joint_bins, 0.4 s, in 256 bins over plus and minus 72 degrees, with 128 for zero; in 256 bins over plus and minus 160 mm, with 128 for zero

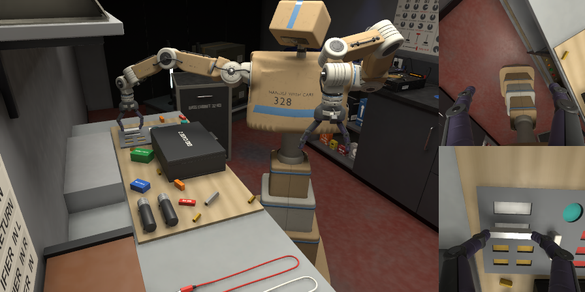R joints 30 109 -109 49 -19 56 -50, -43 -806 59, 0 0 -100, -46 89 0, 68, tips 0 -45 146, 0 40 147. L joints 132 -6 -119 76 -67 48 -99, 405 59 228, 0 0 -100, 0 -100 0, 126, tips 0 75 146, 0 -74 147. Torso joints 509. Base. Camera 1357 -148 686, -89 -13 -45, -14 99 -1

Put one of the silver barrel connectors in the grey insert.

129 128 127 129 129 127 127 108 128 128 128 128 128 128 128 128 128 128 128 128 128 255 128 128 128 128 128 128 128 128 128 128
